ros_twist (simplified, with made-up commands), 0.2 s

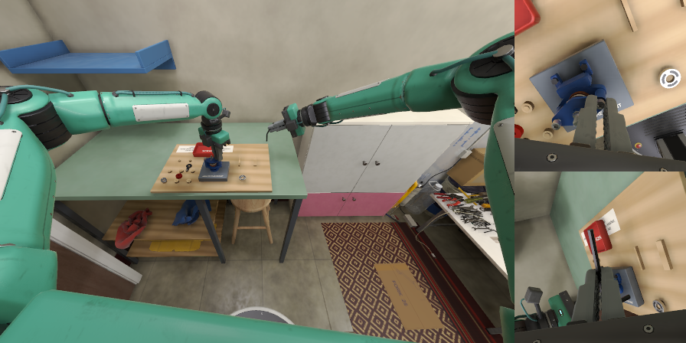R 761 20 178, 21 84 -50, -11 -48 -87, 4. L 646 222 103, 0 0 -100, -50 -87 0, 8. Camera 138 10 536, 71 8 -70, 11 -99 0

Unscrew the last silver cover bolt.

right_twist: {linear: {x: 0.000, y: 0.000, z: 0.000}, angular: {x: 0.00, y: 0.00, z: 0.00}}
right_gripper: {position: 0.000}
left_twist: {linear: {x: -0.002, y: -0.001, z: 0.001}, angular: {x: 0.00, y: 0.01, z: 2.22}}
left_gripper: {position: 0.000}
